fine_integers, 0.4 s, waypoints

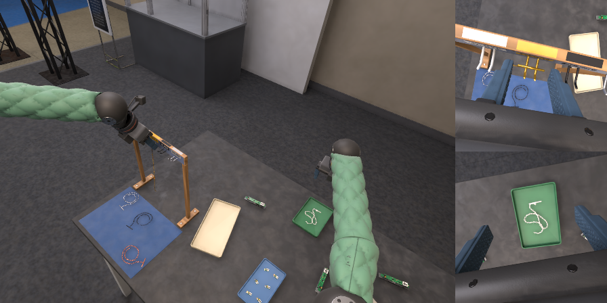R 1135 -211 197, 26 0 -97, 0 -100 0, 106. L 746 341 349, 47 -2 -88, -6 -100 0, 46. Camera 328 -248 962, 62 40 -68, 59 -80 7
113538,-21080,19742,31138,4,4081,10553,74579,34106,34891,30364,-855,7545,4560

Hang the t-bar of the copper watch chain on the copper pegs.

113465,-21113,19836,31142,-17,4101,10553,68212,33482,37089,30641,-2167,7034,4260
